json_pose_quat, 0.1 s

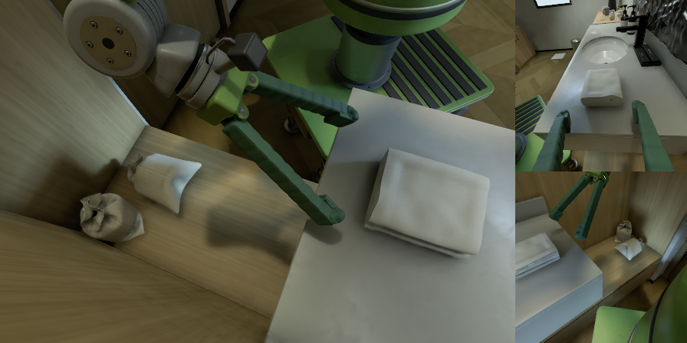R 410 389 460, -60 47 -64, 60 80 2, 140. Camera 561 512 861, -9 -37 -92, -92 39 -7
{"arm": {"position": [0.410, 0.389, 0.460], "rotation": [0.398, -0.284, -0.861, -0.141], "gripper": 0.140}}

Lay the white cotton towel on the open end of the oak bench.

{"arm": {"position": [0.406, 0.407, 0.463], "rotation": [0.393, -0.331, -0.844, -0.157]}}
